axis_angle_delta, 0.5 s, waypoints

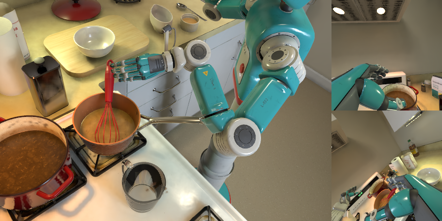R 282 -82 393, 13 99 -5, 97 -14 -18, 63, tips 10 -8 81, 14 69 82, 3 70 83, -8 70 80, -19 69 68. L 414 217 341, 87 -18 -46, -40 -81 -43, 52, tips 10 0 82, 14 -62 83, 3 -62 83, -8 -63 80, -19 -63 70. Camera 338 685 752, -5 -65 -76, -99 -6 12

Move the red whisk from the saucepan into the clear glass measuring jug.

right position: 0.0 -0.1 0.0; rotation: 0.61 -0.76 0.21 0.1
left position: 1.2 -7.5 -6.8; rotation: 0.63 0.63 -0.46 19.8; gripper: 5.3; thumb: 0.0 0.1 0.0; index: 0.0 0.0 0.0; middle: 0.0 0.0 0.0; ring: 0.0 0.0 0.0; little: 0.0 0.0 0.0
